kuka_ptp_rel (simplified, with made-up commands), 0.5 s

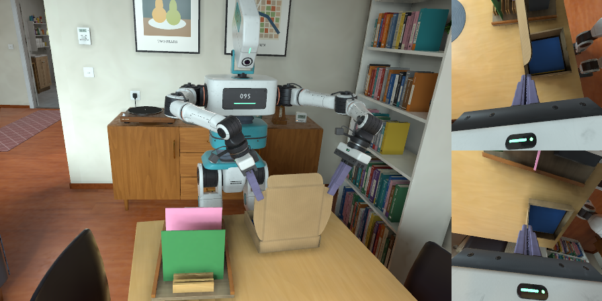R joints 94 17 -97 51 -63 72 -61, 624 -58 228, 4 42 -91, -100 0 -4, 2. L joints 94 33 -97 53 -61 77 -74, 622 204 229, 5 -42 -90, -100 -1 -5, 2. Torso joints 371. Base. Camera 1519 -357 730, -92 19 -35, 19 98 3

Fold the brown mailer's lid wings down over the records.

R: PTP_REL {A1 2.71, A2 6.05, A3 -3.76, A4 15.08, A5 -4.81, A6 -10.04, A7 23.54}
R: GRIP(0.3)
L: PTP_REL {A1 2.19, A2 7.46, A3 -2.55, A4 15.66, A5 -4.28, A6 -10.29, A7 22.03}
L: GRIP(0.0)
